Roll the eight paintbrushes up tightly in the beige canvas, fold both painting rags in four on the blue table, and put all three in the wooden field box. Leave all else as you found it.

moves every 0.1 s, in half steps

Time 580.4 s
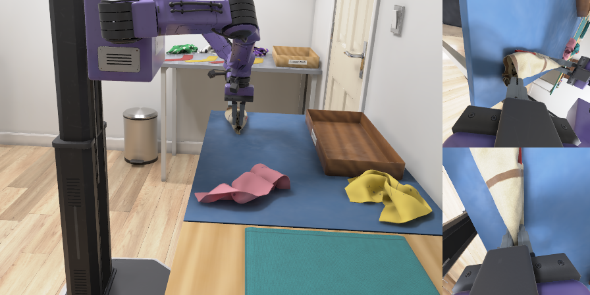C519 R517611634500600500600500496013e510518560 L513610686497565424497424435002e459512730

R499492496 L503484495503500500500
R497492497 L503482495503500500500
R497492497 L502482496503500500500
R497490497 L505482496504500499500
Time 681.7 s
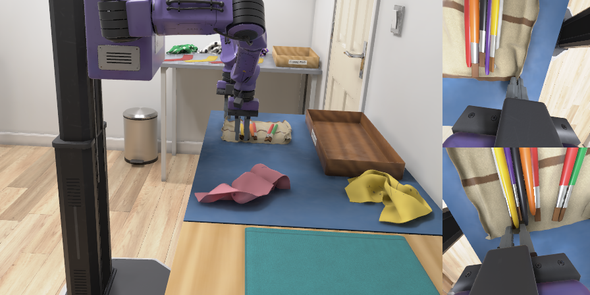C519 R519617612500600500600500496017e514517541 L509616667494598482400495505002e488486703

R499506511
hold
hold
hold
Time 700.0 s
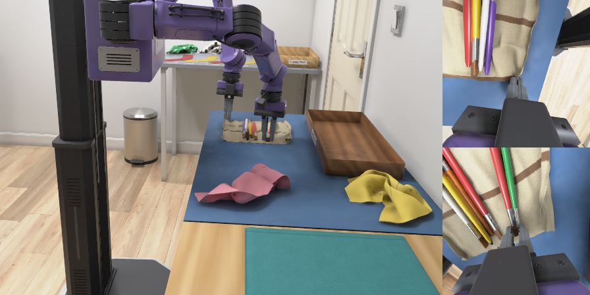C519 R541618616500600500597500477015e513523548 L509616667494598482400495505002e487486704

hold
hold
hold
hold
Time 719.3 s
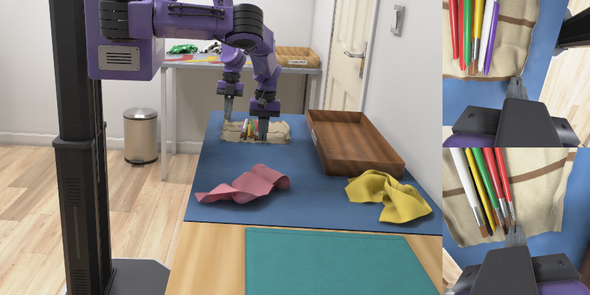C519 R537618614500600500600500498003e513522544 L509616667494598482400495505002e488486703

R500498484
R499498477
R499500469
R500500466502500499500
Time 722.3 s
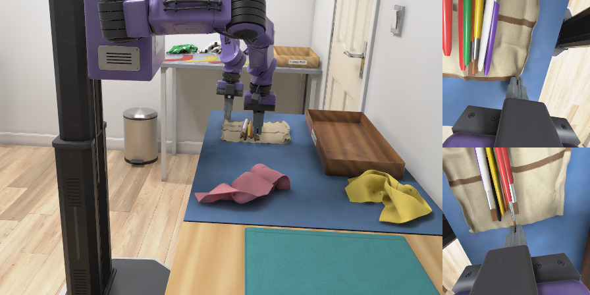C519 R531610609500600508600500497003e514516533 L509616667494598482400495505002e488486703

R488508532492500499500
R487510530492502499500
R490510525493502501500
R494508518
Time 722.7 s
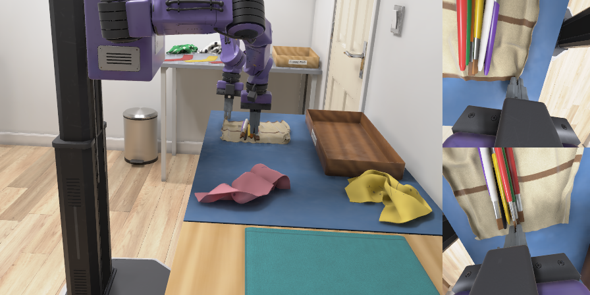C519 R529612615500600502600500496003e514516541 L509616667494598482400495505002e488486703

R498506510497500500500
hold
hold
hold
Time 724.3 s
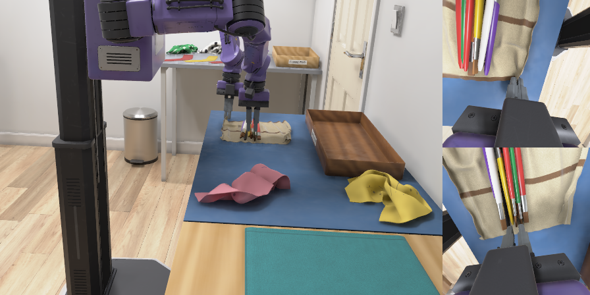C519 R528610616501600501600500496012e513514543 L509616667494598482400495505002e488486704

R459476499500500500507e499480493
R452482500e499482496
R452488500500502500507
R448496501
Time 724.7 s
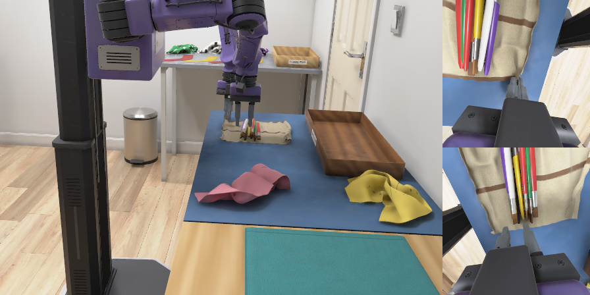C519 R520606615501600501600499496030e513511541 L509616667494598482400495505002e488486703

R449500502498500501508
R449506502
R450510501e499500508
R456518501
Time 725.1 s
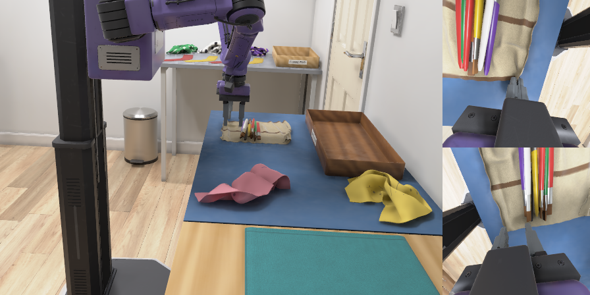C519 R511607616500600500600500496038e513508543 L509616667494598482400495505002e488486703

R460524500
R473524500
R484520500500502500503
R496512501
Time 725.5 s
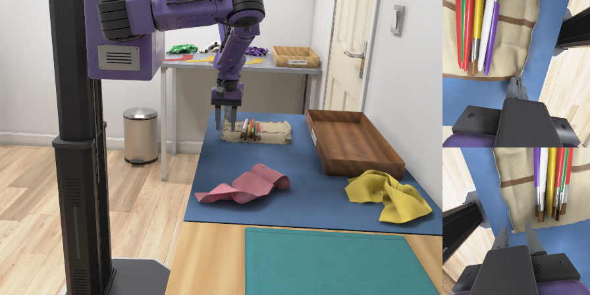C519 R506611616500600500600500496041e513510545 L509616667494598482400495505002e488486703

hold
R500502500
hold
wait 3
R499504498500498500497
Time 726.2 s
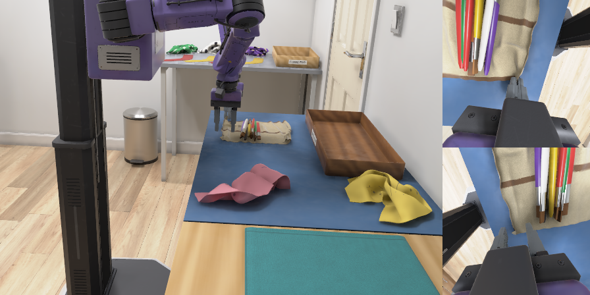C519 R506611616500600500600500495041e513510545 L509616667494598482400495505002e488486703

R499510498500500500496
R499518498
R499524498500500500497
R496526498
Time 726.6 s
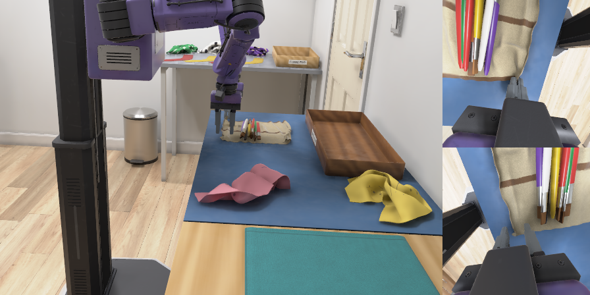C519 R506613616500600500600500495034e513512546 L509616667494598482400495505002e488486703

R496526498
R496522498
R499518498e502516499
R499512498
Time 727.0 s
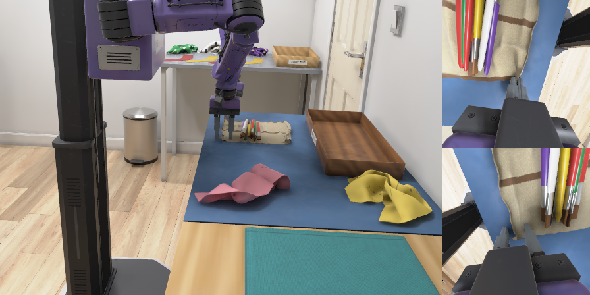C519 R505618615500600500600500496034e513514547 L509616667494598482400495505002e488486703

R499506498500500500497
hold
hold
R500500500
hold
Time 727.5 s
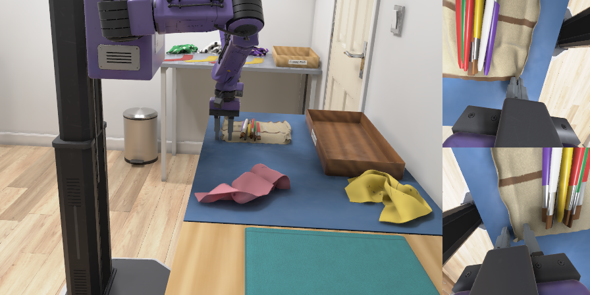C519 R505619615500600500600500496031e513515547 L509616667494598482400495505002e488486703

hold
hold
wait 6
R502500499500500500496
R504500499
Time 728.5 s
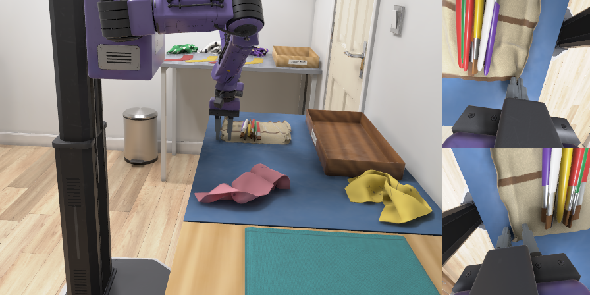C519 R505619615500600500600500496027e513515547 L509616667494598482400495505002e488486703

R504500499500500500496
R504500499
R503500500500500500496
R504500499
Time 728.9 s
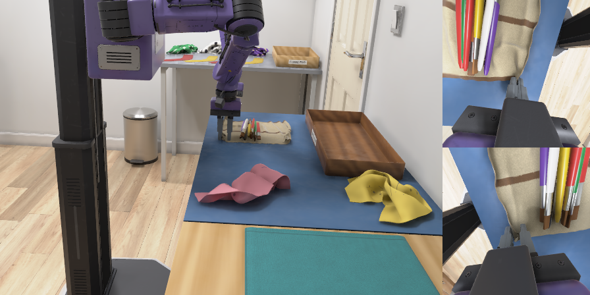C519 R506619615500600500600500496019e513515547 L509616667494598482400495505002e488486703

R504500499500500500496
R504500499
R503500500500500500496
hold
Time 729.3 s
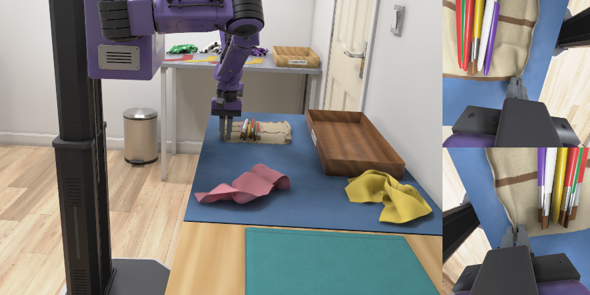C519 R507619615500600500600500496011e513515546 L509616667494598482400495505002e488486703

R500500500500500500497
hold
R500502500500500500497
hold
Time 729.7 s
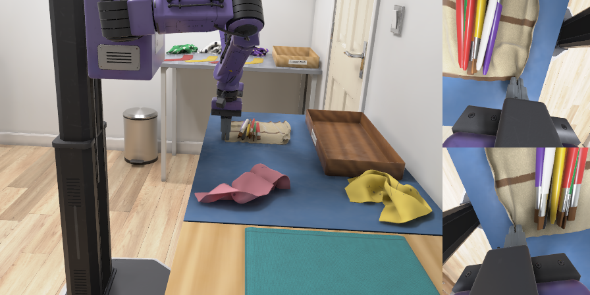C519 R507619615500600500600500496003e513515546 L509616667494598482400495505002e488486703

hold
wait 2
R500498500 L500498500
R500494500 L503496500
R502488499500500503500 L503492500
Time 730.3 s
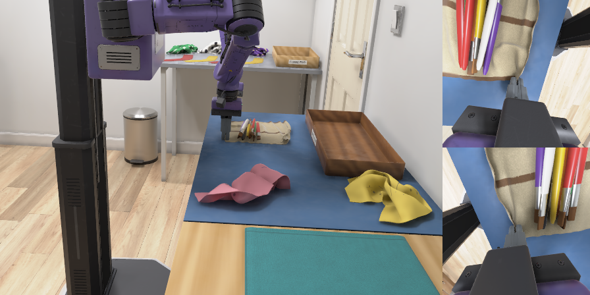C519 R507618615500600500600500496003e513515547 L509616667494598482400495505002e488486703

R503482497 L506488500503500500500
R506476498501500504500 L508484501
R509472498501500504500 L511482501504500499500
R510470499500500506500 L514480501504500499500
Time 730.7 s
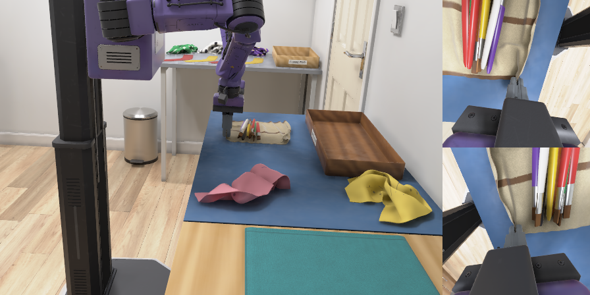C519 R508615615498600501600502496003e513513545 L510613667494598484400495505002e487484703

R513470499500500506500 L516480500
R516470500499500508500e501500483 L518478500503500503500
R518472500501500510500 L520478499502500506500
R523474499501500510500 L524476497501500507500
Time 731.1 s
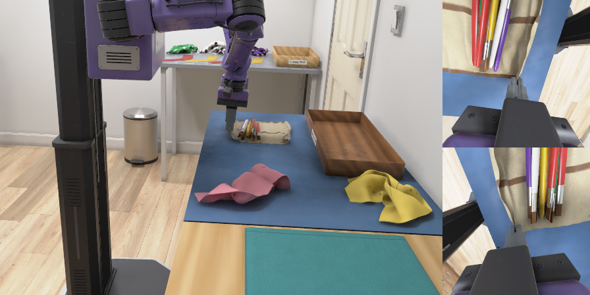C519 R510610615494600500600506496003e513512542 L513610667493599486400494505002e486483703

R526476496501500510500 L524476497501500510500
R527480498501500510500 L528478499501500510500
R530484498501500510500 L528482499501500510500
R530488498501500510500 L530490498501500510500
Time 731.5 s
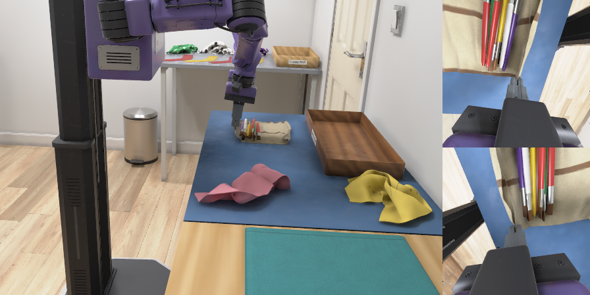C519 R514606614489599501599511496003e513513540 L517607667488598486401489505002e486484704

R533492498499500511500 L531494497501500513500
R533496498501500513500 L534498497501500513500
R533500498501500513500 L534498497501500513500
R533500498502500514500 L534498497501500513500
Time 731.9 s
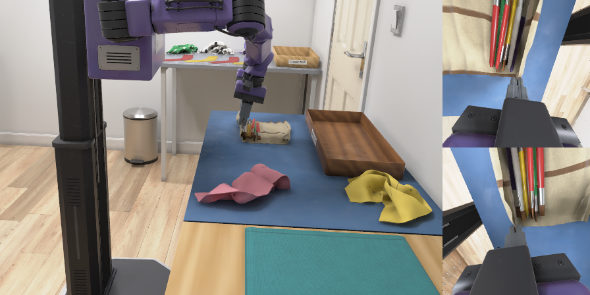C519 R520605614481598501598519496003e514515540 L523605667480597487402481504002e489487703

R534500497501500513500 L533500498501500513500
R533504498501500513500 L533502498501500513500
R533506498501500510500e502528509 L531506499501500510500
R528508499501500510500 L527508498501500510500
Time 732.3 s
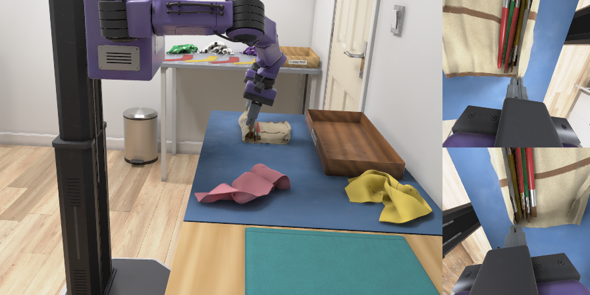C519 R526606614474596501596526496003e514519541 L529606666473595487404474505002e494491701

R523510499501500507500 L521510497499500508500
R516506500500500506500 L516506497500500506500
R510506499501500504500 L510506499
L506502500501500502500
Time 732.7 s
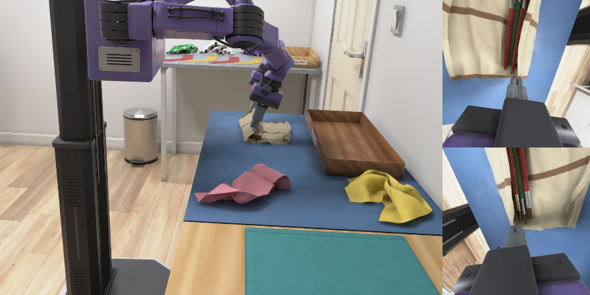C519 R529607614470595501595530496003e514522542 L532607666469594487405470505002e496495699

hold
hold
hold
R503500500 L504502499500500503500
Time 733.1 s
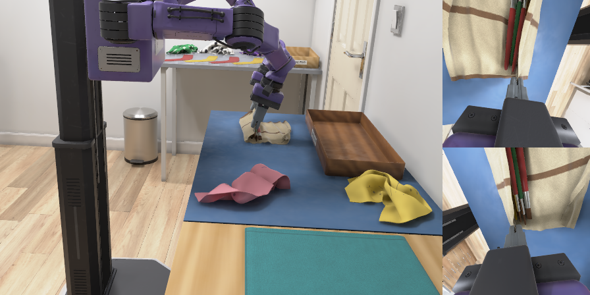C519 R529607614469595502595531496003e514523542 L532607666469594487405469505002e497495698

R504502499501502502500 L507504499501500504500
R510504499503502503500 L513506499502502509500
R511506498505502503500 L518506500504502510500
R513508499507502505500 L521508500505502512500
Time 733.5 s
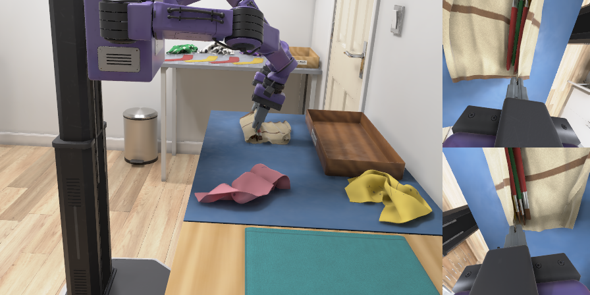C519 R531608614468595503595532496003e514524542 L534608666465593488406465505002e499497696

R514508498507502505500 L521510497506502513500
R513508499507502505500 L521512497506502513500
R513510499505502503500 L519514497505502514500
R511512498505502503500 L520514499505502514500
